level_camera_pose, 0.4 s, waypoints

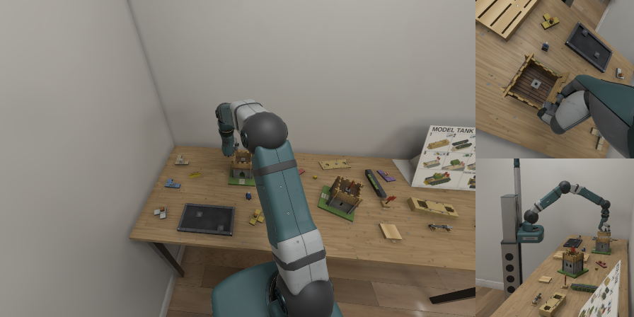R -25 617 667, 17 79 59, -23 62 -75, 0, tips 34 37 105, 20 35 106, 6 43 74. Base. Camera 1552, 0 71 70, 100 0 0
R494654417517579559477562425000t500500500i500500500m500500500 B500500500

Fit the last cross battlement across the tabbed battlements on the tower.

R494657417516579560478562425000t497501500i500499499
